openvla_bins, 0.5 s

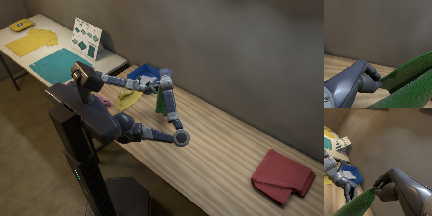R 8 -177 1770, 3 27 96, -7 -96 27, 0, tips 17 42 124, 24 56 127, 5 40 122, -13 47 122, -28 49 110. L 4 -88 1958, 70 69 -20, -68 54 -50, 0, tips 14 -40 125, 20 -52 126, 4 -52 126, -12 -47 122, -28 -49 109. Base. Camera 2305, -6 -72 -69

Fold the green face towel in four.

128 128 128 128 128 128 0 128 128 128 128 128 128 128 128 128 128 128 128 128 128 128 128 128 128 128 128 128 1 128 128 128 128 128 128 128 128 128 128 128 128 128 128 128 128 128 128
